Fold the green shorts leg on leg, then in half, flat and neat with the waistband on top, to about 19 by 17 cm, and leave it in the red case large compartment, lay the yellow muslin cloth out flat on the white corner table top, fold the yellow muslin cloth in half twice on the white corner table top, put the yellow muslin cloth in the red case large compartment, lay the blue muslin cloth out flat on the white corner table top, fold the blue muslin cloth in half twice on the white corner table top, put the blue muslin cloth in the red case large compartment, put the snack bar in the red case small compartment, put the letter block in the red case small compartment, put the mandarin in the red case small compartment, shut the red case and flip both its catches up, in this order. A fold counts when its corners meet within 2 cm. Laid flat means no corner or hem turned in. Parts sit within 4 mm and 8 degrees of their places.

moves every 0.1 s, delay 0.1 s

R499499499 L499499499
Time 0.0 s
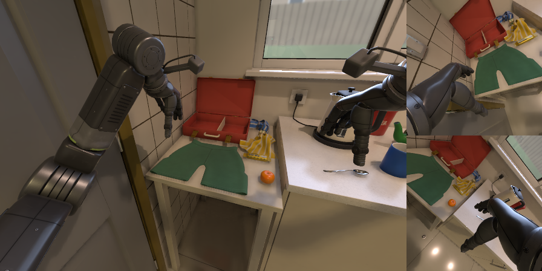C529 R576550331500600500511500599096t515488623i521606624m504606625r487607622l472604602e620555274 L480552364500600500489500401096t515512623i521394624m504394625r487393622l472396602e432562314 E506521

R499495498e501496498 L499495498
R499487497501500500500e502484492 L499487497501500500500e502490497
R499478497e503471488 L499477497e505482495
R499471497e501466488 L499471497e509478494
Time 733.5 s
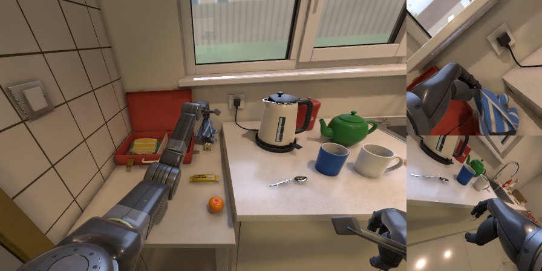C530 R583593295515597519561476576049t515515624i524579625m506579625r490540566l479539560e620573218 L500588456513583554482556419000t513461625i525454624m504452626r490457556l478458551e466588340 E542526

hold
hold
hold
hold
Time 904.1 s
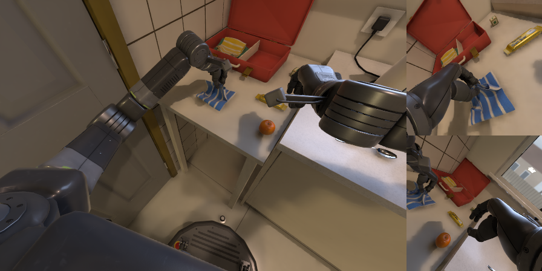C556 R554576332508591542518458589020t515529624i523564625m506565625r490540566l479539560e620551262 L511608386505600505439507421000t514460624i523448626m505449625r490457556l478458551e436589320 E519550

L504506504
L503503503
L501501501
hold
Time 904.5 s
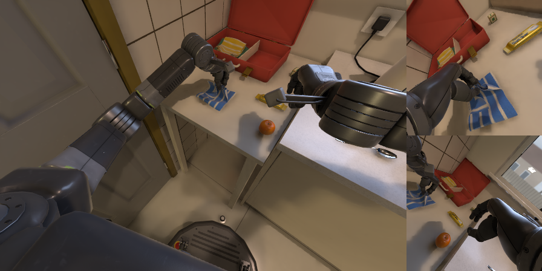C556 R554576332508591542518458589020t515529624i523564625m506565625r490540566l479539560e620551262 L512611387503600504439505421000t514460624i523448626m505449625r490457556l478458551e438589320 E519550

hold
hold
L500499500498500501500
L501500501497500502500
L503501502496499503500
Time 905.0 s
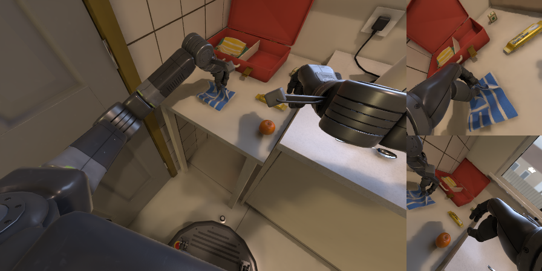C556 R554576332508591542518458589020t515529624i523564625m506565625r490540566l479539560e620551262 L513611388502600502439503421000t514460624i523448626m505449625r490457556l478458551e439588320 E519550

L503503503495499504500
L503502503494500505500
L503502503494500505500
L503502502494500505500
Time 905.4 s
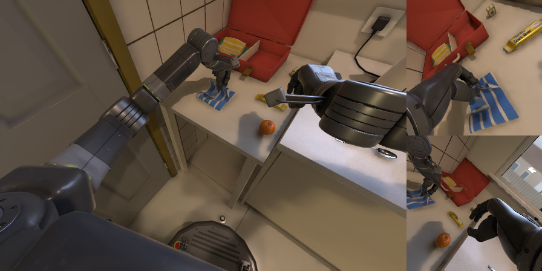C556 R554576332508591542518458589020t515529624i523564625m506565625r490540566l479539560e620551262 L514612389495600493440491421000t514460624i523448626m505449625r490457556l478458551e445584323 E519550

L502502503494500505500
L502502503494500505500
L502503502494500505500
L502503502494500505500
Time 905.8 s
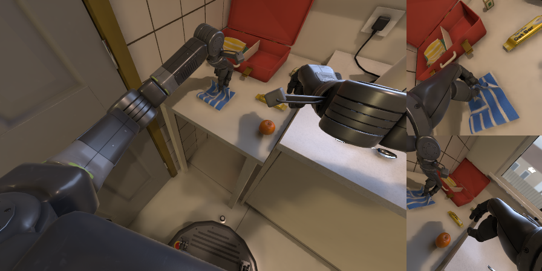C556 R554576332508591542518458589020t515529624i523564625m506565625r490540566l479539560e620551262 L514614390489598485440481422000t514460624i523448626m505449625r490457556l478458551e452580324 E519550

L502502502494500505500
L501501501496500504500
L500500500497500503500
L500500499
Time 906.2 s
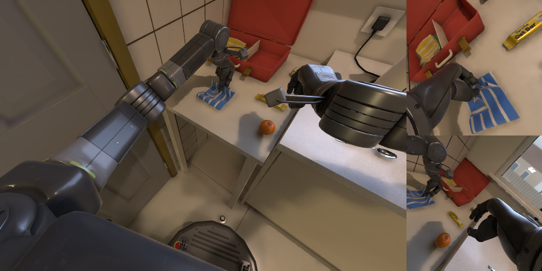C556 R554576332508591542518458589020t515529624i523564625m506565625r490540566l479539560e620551262 L515615391483596478442472424000t514460624i523448626m505449625r490457556l478458551e458575325 E519550

hold
hold
L499499499501500499500m500508496
L498499499502500498500t502488495i499505497m500504497r500501502l500501501
L499499499503500497500t501498498i500498499m501497499r500501504l501502506
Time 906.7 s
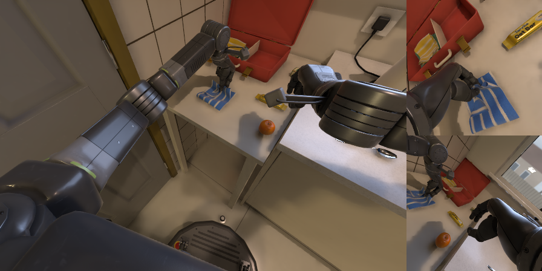C556 R554576332508591542518458589020t515529624i523564625m506565625r490540566l479539560e620551262 L515615391484596478442473423000t515460624i523448625m506449625r490457556l478459551e457576325 E519550

L500499500504500497500t500506500i500492500m500492500r500502508l501502505
L501500500504500497500t500507501i500492501m500492501r500501505
L500500501504500497500t500507501i500494500m500494501l500500502
L499500501503500498500t500503500i500498500m500498500r500500502
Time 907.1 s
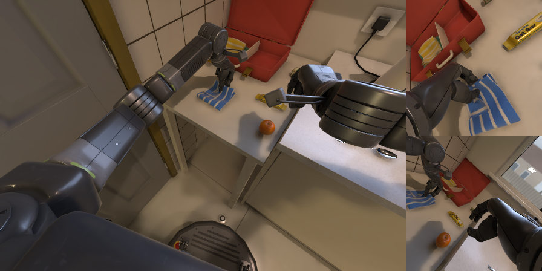C556 R554576332508591542518458589020t515529624i523564625m506565625r490540566l479539560e620551262 L515615391488598484441479422010t515465624i524440626m506440625r490460563l479461556e454579324 E519550

L498499500502500498500l500500502
L497499501502500498500r500500502
L495499502502500498500r500500502l501500502
L493499503502500498500
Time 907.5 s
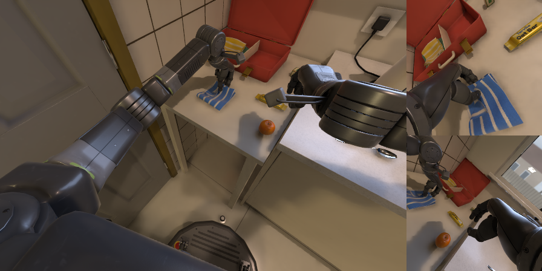C556 R554576332508591542518458589020t515529624i523564625m506565625r490540566l479539560e620551262 L515615392490599487440484422013t515467624i524439625m506439625r490460565l478461558e452580324 E519550

L492498503t500498500i500502500m500501500
L492498503501500499500t501493499i499504499m500503499r500500498l500500499
L492499504t501490497i499505498m500505498r500500497l500500497
L492499505t501493498i500503499r500500497
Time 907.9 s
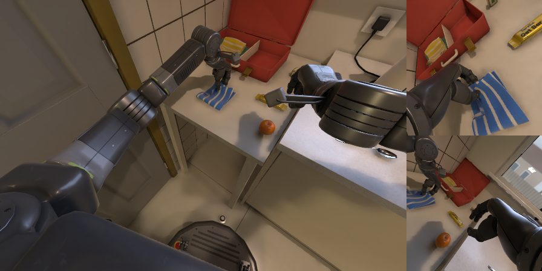C556 R554576332508591542518458589020t515529624i523564625m506565625r490540566l479539560e620551262 L512615394492599489440486421006t515463623i523442625m506441625r490460565l479461559e449581324 E519550

L493499505t500499500m500501500r500500497l501499497
L493498505t500503501i500499501m500499501r500500497
L493499505l500499498
L494499505t499503501r500499499
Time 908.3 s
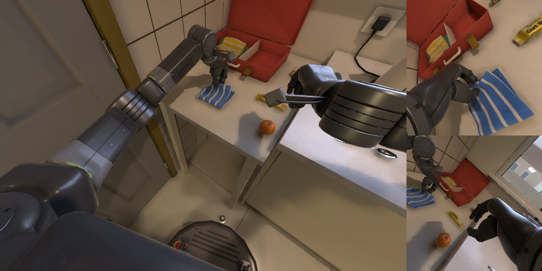C556 R554576332508591542518458589020t515529624i523564625m506565625r490540566l479539560e620551262 L509615396492599489440486421002t516461623i523443625m506443624r490460561l479460555e449580324 E519550

L496499504r500499500l500500501
L497499502t500502501r500500502l500501502
L498498501
Lt500503501i501497501m500497501r500500502l500500502
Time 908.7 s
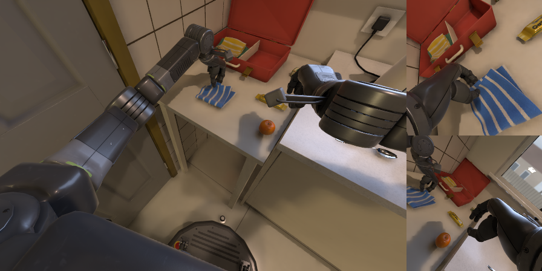C556 R554576332508591542518458589020t515529624i523564625m506565625r490540566l479539560e620551262 L507615398492599489440486421006t515464624i523443625m506443624r490459562l478460556e449579324 E519550

Li501497500r500500502l500500502
Lr500500502
Lr500500502l500500502
Lt500501500r500500502
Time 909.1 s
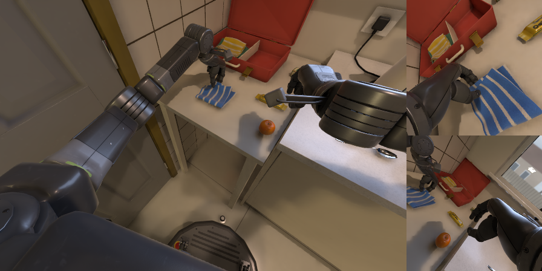C556 R554576332508591542518458589020t515529624i523564625m506565625r490540566l479539560e620551262 L507615398492599489440486421011t515466625i524440625m506440625r490459565l478460559e449579325 E519550

L500499499501500500500t500505500i500495501m500495500
L500499499502500499500t500506500l501501501
L500500499503500498500i500496500m500496500
L500500500503500498500
L501500500503500498500
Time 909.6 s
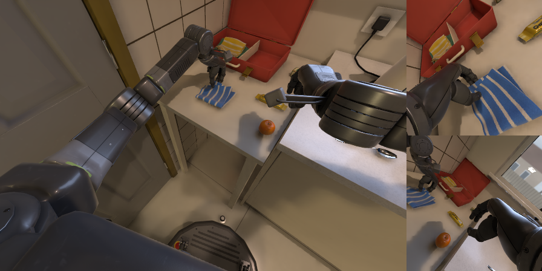C556 R554576332508591542518458589020t515529624i523564625m506565625r490540566l479539560e620551262 L508616398494599492440490421022t515472625i524435625m506435625r490459566l479461560e447581324 E519550

L503499500503500498500
L504500500
L505500499
L506499498
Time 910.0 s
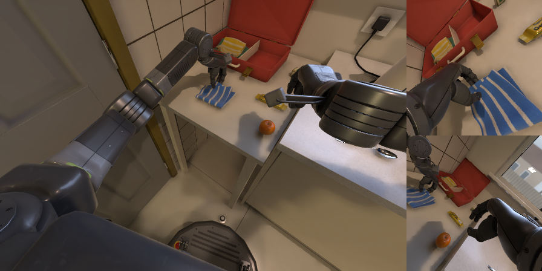C556 R554576332508591542518458589020t515529624i523564625m506565625r490540566l479539560e620551262 L509616399495600495440493421022t515472625i524435625m506435625r490459566l479461560e448582324 E519550

L506499498
L506499498e503497501
L506499497e502497501
L506498497
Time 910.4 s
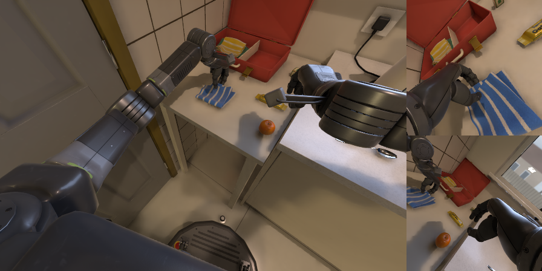C556 R554576332508591542518458589020t515529624i523564625m506565625r490540566l479539560e620551262 L512616398495600494439493421022t515472625i524435625m506435625r490459566l479461560e449581324 E519550

L506498497
L505499498
L504499498
hold
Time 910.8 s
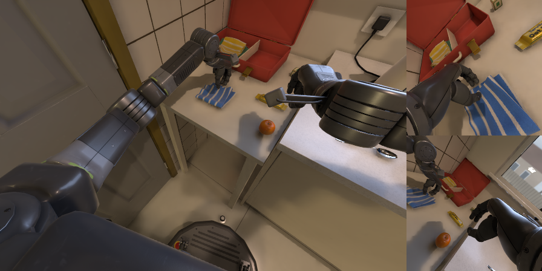C556 R554576332508591542518458589020t515529624i523564625m506565625r490540566l479539560e620551262 L514616398495600494439493421022t515472625i524435625m506435625r490459566l479461560e450581324 E519550

hold
L500499499
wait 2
L499496498501500498500
L498493498503500497500
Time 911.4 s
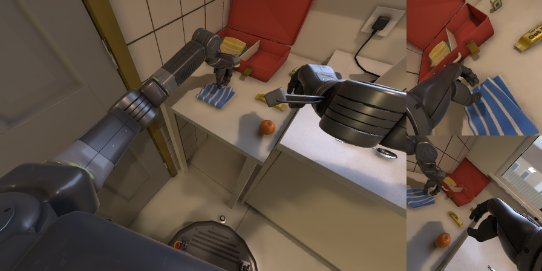C556 R554576332508591542518458589020t515529624i523564625m506565625r490540566l479539560e620551262 L514616397495600495439493421022t515472625i524435625m506435625r490459566l479461560e450581324 E519550

L497491498504500497500
L496490499505500496500
L494492499505500496500
L491494500505500496500
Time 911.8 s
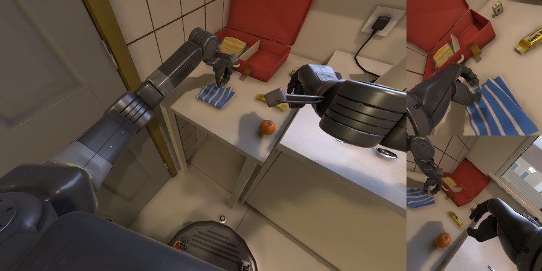C556 R554576332508591542518458589020t515529624i523564625m506565625r490540566l479539560e620551262 L514613397500600501439501421022t515472625i524435625m506435625r490459566l479461560e445583323 E519550

L488495501505500496500
L486496503505500496500
L485497503505500496500
L485497504505500496500
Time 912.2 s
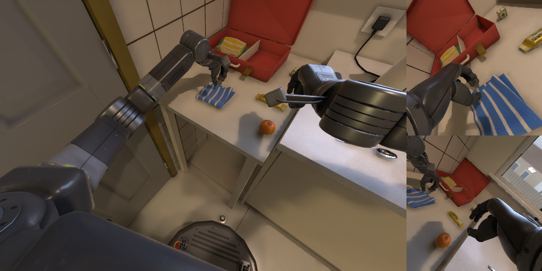C556 R554576332508591542518458589020t515529624i523564625m506565625r490540566l479539560e620551262 L508611399506599509440511421022t515472625i524435625m506435625r490459566l479461560e438586321 E519550

L485499503505500496500
L486499503505500495500
L486502502505500496500
L487504501504500496500
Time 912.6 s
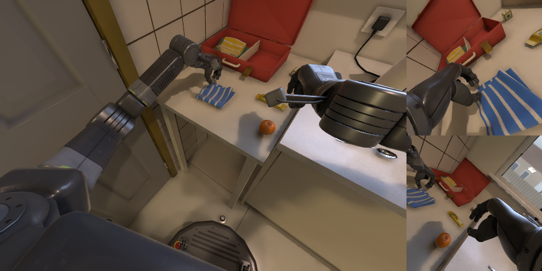C556 R554576332508591542518458589020t515529624i523564625m506565625r490540566l479539560e620551262 L503611400512598515441519422022t515472625i524435625m506435625r490459566l479461560e432590318 E519550

L490507500504500497500
L494508500503500497500
L497507499503500498500
L499505499
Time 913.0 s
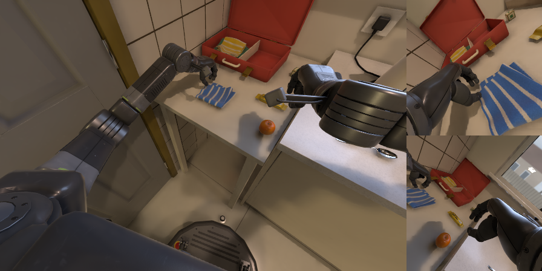C556 R554576332508591542518458589020t515529624i523564625m506565625r490540566l479539560e620551262 L500615401516597520441526423022t515472625i524435625m506435625r490459566l479461560e428593316 E519550

L500502499
hold
hold
hold
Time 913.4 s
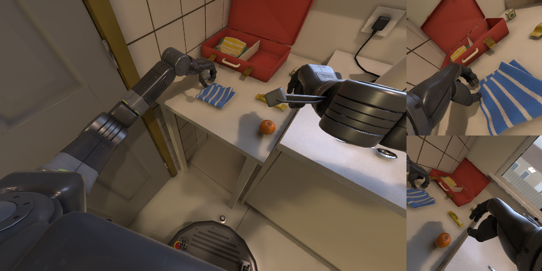C556 R554576332508591542518458589020t515529624i523564625m506565625r490540566l479539560e620551262 L500616401516597521442526423022t515472625i524435625m506435625r490459566l479461560e428593315 E519550

L501500499
L500501499
L500502499
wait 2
L500501499
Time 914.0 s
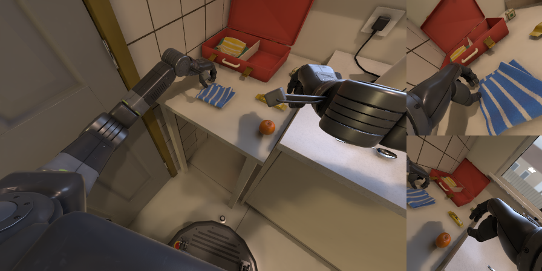C556 R554576332508591542518458589020t515529624i523564625m506565625r490540566l479539560e620551262 L500616401516597521442526423021t515471624i524435625m506435625r490459566l479461560e428594315 E519550

hold
L500500499
L501500500t500501500
L502500501
L502499502
L502499502
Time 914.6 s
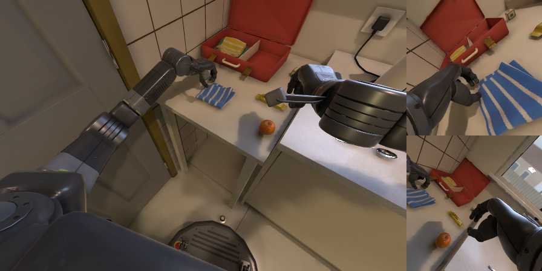C556 R554576332508591542518458589020t515529624i523564625m506565625r490540566l479539560e620551262 L501616402516597521441526423022t515472624i524435625m506435625r490459566l479461560e429593316 E519550

L503500502
L503500502
L503499502
L503499502t501500500
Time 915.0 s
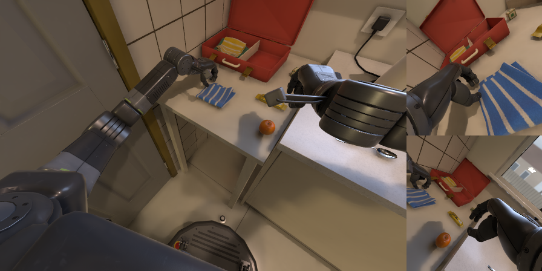C556 R554576332508591542518458589020t515529624i523564625m506565625r490540566l479539560e620551262 L502616403516597521442526423022t515472624i524435625m506435625r490459566l479461560e430593316 E519550

L504499502
L504499502
L504499501
L503499501
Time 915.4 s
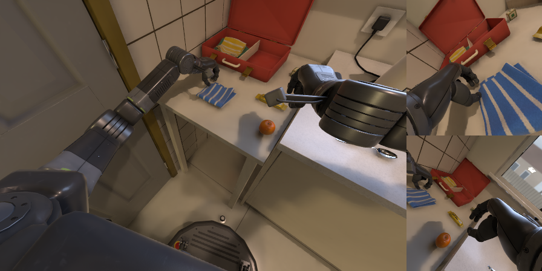C556 R554576332508591542518458589020t515529624i523564625m506565625r490540566l479539560e620551262 L503616404516597521441526423022t515472624i524435625m506435625r490459566l479461560e432592317 E519550

L502499501
hold
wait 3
L500496499t500504500i500497500m500497500
L500493499
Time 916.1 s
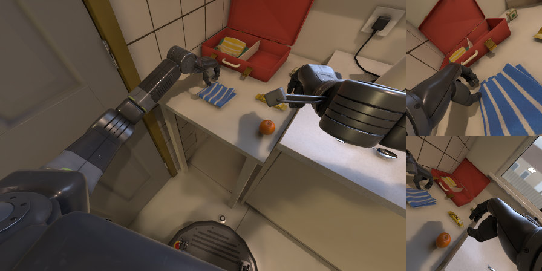C556 R554576332508591542518458589020t515529624i523564625m506565625r490540566l479539560e620551262 L504616404516597521442526423022t515472624i524434625m506435625r490459566l479461560e433592317 E519550

L500490499500501500500
L501489499500503501500t500501500
L503489498498507502500t500499500
L505491496497512504500
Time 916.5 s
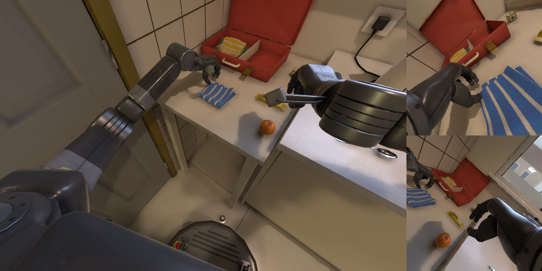C556 R554576332508591542518458589020t515529624i523564625m506565625r490540566l479539560e620551262 L504613404516597520439525425029t515475624i524432625m506432625r490459566l479461560e433590319 E519550

L508492493496514505500
L510493490496514505500
L512494489496514504500
L512495489496515504500
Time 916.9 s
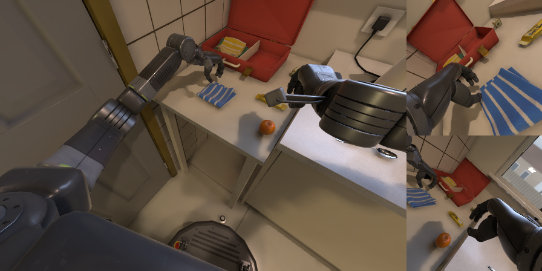C556 R554576332508591542518458589020t515529624i523564625m506565625r490540566l479539560e620551262 L507610401512599512425517436028t515475624i524432625m506432625r490459566l479461560e437585322 E519550

L512497490497515505500
L511497490497514505500
L511498490498514504500
L511498490499515504500
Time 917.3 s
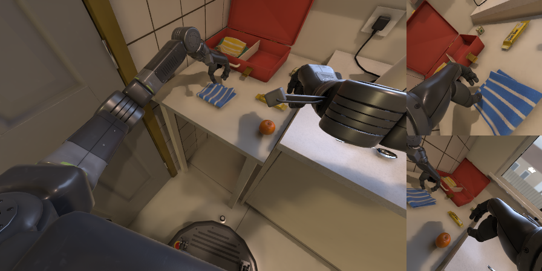C556 R554576332508591542518458589020t515529624i523564625m506565625r490540566l479539560e620551262 L512609397508600505412509453028t515475624i524432625m506432625r490459566l479461560e443580324 E519550

L511499489499515504500
L511499489499515504500
L511498489499515504500
L511498490499515504500
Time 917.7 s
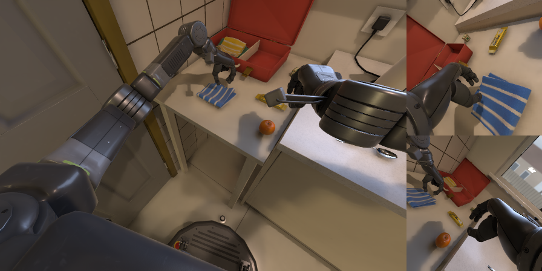C556 R554576332508591542518458589020t515529624i523564625m506565625r490540566l479539560e620551262 L517609393503600502404504472028t515475624i524432625m506432625r490459566l479461560e450576325 E519550

L511498490499514504500
L510499490499514504500
L510499490499515504500
L509500490499515504500
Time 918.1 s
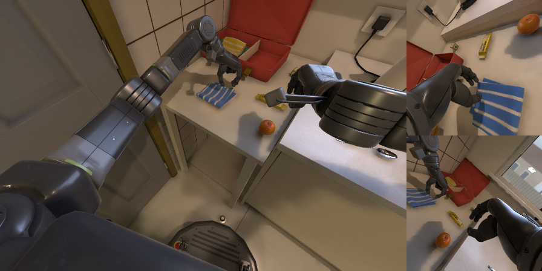C556 R554576332508591542518458589020t515529624i523564625m506565625r490540566l479539560e620551262 L521609389497600500400497495028t515475624i524432625m506432625r490459566l479461560e458571326 E519550

L509503490500514504500
L508507491500512504500
L505509494500509503500
L502509496500506501500
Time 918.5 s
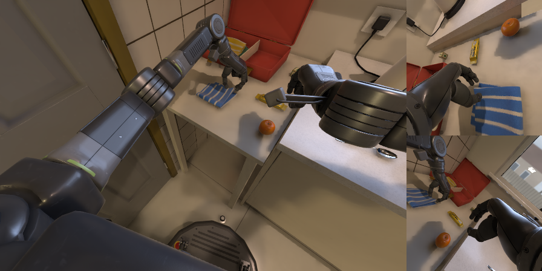C556 R554576332508591542518458589020t515529624i523564625m506565625r490540566l479539560e620551262 L524612386492600501401492511028t515475624i524432625m506432625r490459566l479461560e467566326 E519550

L500508498
L499507499
L499503499
hold
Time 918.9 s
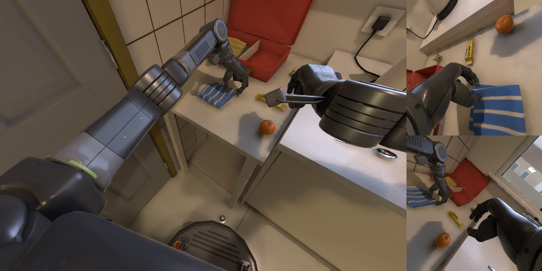C556 R554576332508591542518458589020t515529624i523564625m506565625r490540566l479539560e620551262 L525615386492600501401492515028t515475624i524432625m506432625r490459566l479461560e469566325 E519550

hold
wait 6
L497498498500500498500t500499500i500501500m500501500
L496498498500500497500t500497500i500503500m500503500
Li499501500m500502500l500500499
